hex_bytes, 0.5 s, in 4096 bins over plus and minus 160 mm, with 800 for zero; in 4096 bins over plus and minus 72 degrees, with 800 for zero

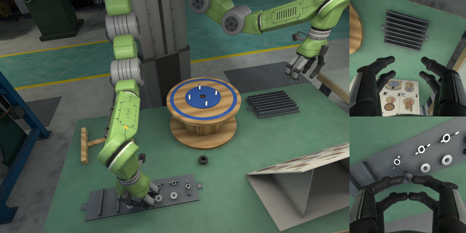R -162 613 269, 0 100 0, 98 0 -21, 15, tips 18 -16 131, 18 15 130, -18 8 127, -18 -8 127. L 454 450 664, -1 100 1, 94 0 34, 55, tips 18 36 147, 18 -36 147, -18 -36 147, -18 36 147. Base. Camera 660, -6 68 73, 100 9 0

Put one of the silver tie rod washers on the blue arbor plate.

C8EA494CA800800800FF27FF7F580780083081B80083381A8007DB81A8058037FF8008008008EF800800800800800800800800800800800800800800800
